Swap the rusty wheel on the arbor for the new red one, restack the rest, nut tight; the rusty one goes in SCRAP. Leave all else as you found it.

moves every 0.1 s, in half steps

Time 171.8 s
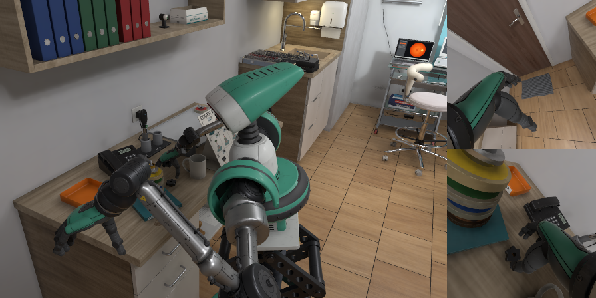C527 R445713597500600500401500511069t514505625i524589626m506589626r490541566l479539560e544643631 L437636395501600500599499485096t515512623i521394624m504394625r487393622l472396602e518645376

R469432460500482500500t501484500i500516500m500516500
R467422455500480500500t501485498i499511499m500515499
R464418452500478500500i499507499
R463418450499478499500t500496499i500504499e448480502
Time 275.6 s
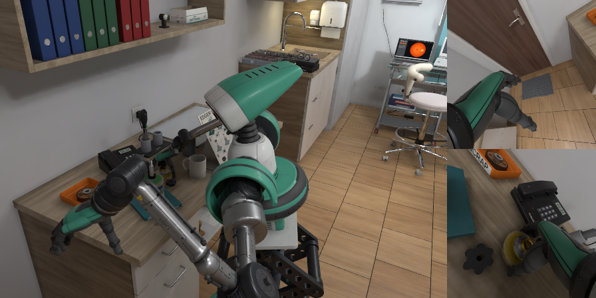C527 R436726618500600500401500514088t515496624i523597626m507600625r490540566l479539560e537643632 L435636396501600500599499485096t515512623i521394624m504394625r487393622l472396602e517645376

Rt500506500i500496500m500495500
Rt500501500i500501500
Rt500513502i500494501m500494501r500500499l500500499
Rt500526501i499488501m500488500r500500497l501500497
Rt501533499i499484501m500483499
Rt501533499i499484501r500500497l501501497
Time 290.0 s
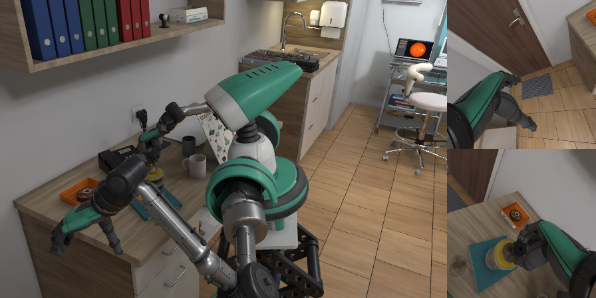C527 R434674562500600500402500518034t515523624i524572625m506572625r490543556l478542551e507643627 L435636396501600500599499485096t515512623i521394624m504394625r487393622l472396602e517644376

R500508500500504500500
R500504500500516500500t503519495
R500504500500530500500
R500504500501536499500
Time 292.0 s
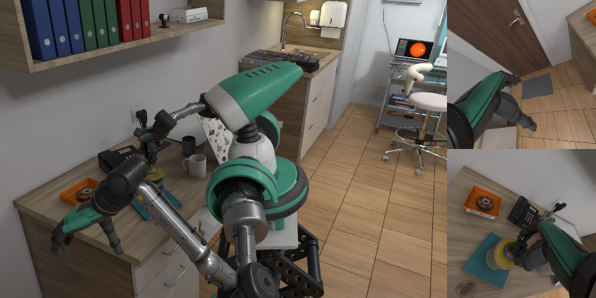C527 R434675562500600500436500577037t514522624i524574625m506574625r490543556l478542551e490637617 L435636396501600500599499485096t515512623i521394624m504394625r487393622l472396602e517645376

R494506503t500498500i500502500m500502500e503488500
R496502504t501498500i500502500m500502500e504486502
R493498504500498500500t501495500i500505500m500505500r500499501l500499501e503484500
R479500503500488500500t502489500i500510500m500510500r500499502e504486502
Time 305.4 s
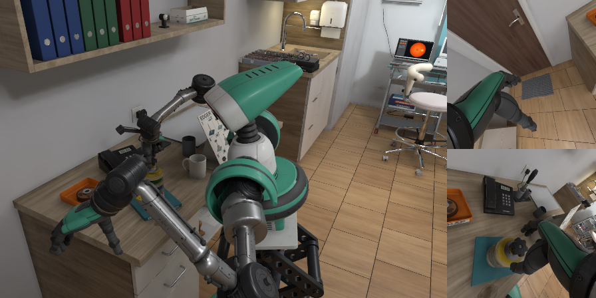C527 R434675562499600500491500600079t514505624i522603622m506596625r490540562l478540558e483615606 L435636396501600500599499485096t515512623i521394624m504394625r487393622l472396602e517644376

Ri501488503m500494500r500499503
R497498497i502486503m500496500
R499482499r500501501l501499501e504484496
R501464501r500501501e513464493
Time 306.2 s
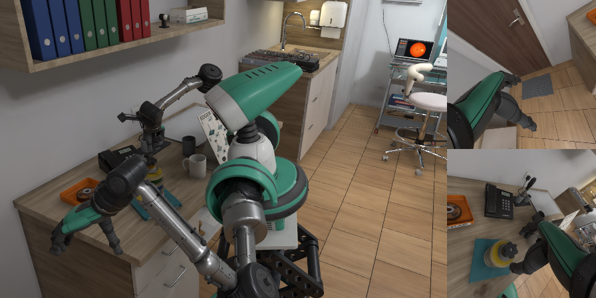C527 R435663562499600499483501599070t515504624i524590625m506589625r490540566l479539560e490604606 L435636396501600500599499485096t515512623i521394624m504394625r487393622l472396602e517644376

R522484521493466504500
R522484521493466504500
R520486519494466505500
R519486518493466507500
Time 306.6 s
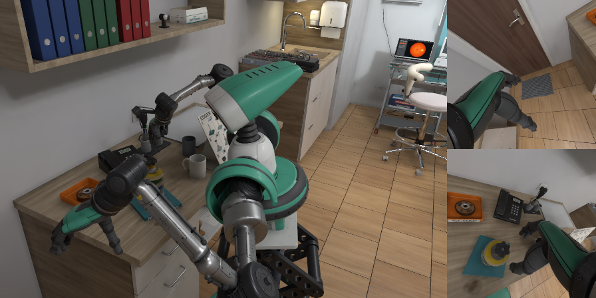C527 R440660567496600493458505591070t515504624i524590625m506589625r490540566l479539560e502607616 L435636396501600500599499485096t515512623i521394624m504394625r487393622l472396602e517644376

R519486518493466507500
R520486519494466505500
R522486521494466505500
R519486521494466505500
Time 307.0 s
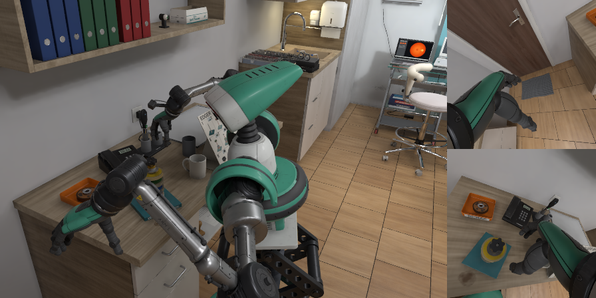C527 R444657570495599487436507576070t515504624i524590625m506589625r490540566l479539560e515616625 L435636396501600500599499485096t515512623i521394624m504394625r487393622l472396602e517644376

R519486521494466505500
R520486519494466505500
R520486519493466504500
R519486518493466504500
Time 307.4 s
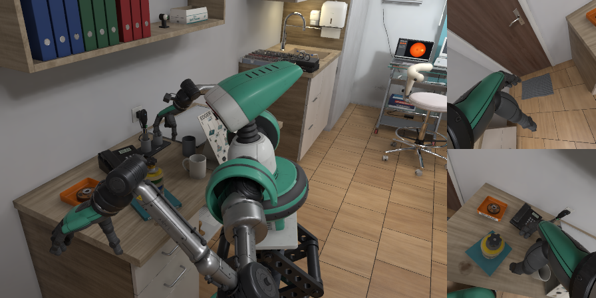C527 R448654575496598481418508557070t515504624i524590625m506589625r490540566l479539560e528627630 L435636396501600500599499485096t515512623i521394624m504394625r487393622l472396602e517644376

R518486519494466505500
R519486521494464505500
R520486519494464505500
R520486519494466505500
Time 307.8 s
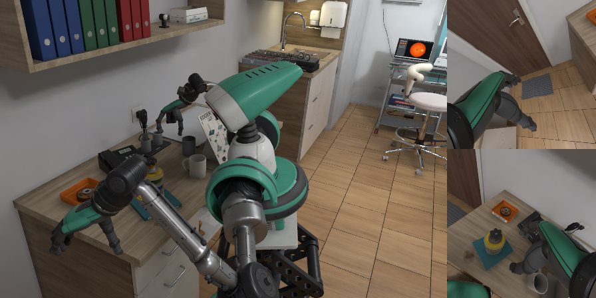C527 R452651579498597475406506533070t515504624i524590625m506589625r490540566l479539560e539637631 L435636396501600500599499485096t515512623i521394624m504394625r487393622l472396602e517644376

R518486519493466504500
R518486519491466505500
R518486519494466505500
R519486518494466505500
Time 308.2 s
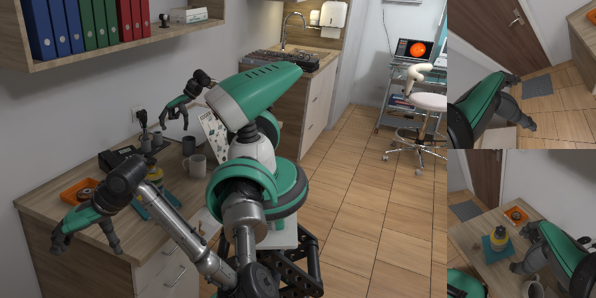C527 R457648583501595470400504507070t515504624i524589625m506589625r490540566l479539560e546643631 L435636396501600500599499485096t515512623i521394624m504394625r487393622l472396602e517644376

R519486518494466505500
R518488519494468505500
R514490515494476503500
R508494509496484501500
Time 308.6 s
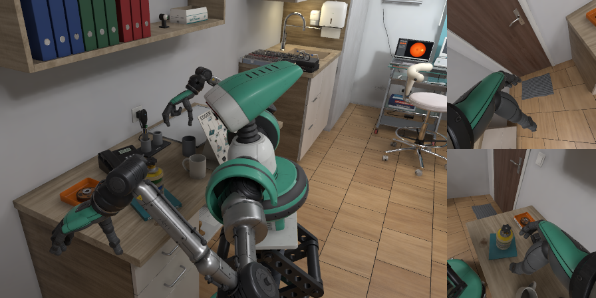C527 R460645586505594466401500484070t515504624i524589625m506589625r490540566l479539560e549646630 L435636396501600500599499485096t515512623i521394624m504394625r487393622l472396602e517644376

R504496504
R501498501500498500500
hold
hold
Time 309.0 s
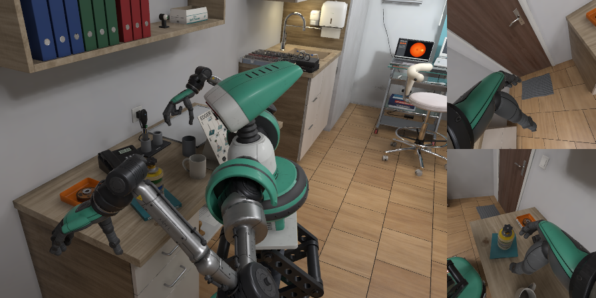C527 R461645587506594466402500481070t515504624i524589625m506589625r490540566l479539560e549646630 L435636396501600500599499485096t515512623i521394624m504394625r487393622l472396602e517644376

hold
hold
hold
hold
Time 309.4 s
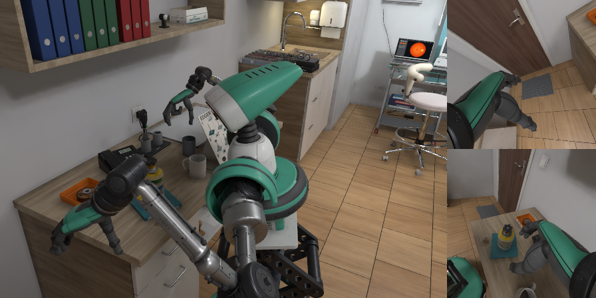C527 R461645587506594466402500481070t515504624i524589625m506589625r490540566l479539560e549646630 L435636396501600500599499485096t515512623i521394624m504394625r487393622l472396602e517644376

hold
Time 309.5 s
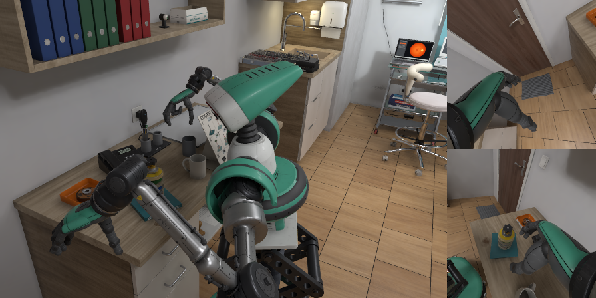C527 R461645587506594466402500481070t515504624i524589625m506589625r490540566l479539560e549646630 L435636396501600500599499485096t515512623i521394624m504394625r487393622l472396602e517644376

hold
R500500500
done
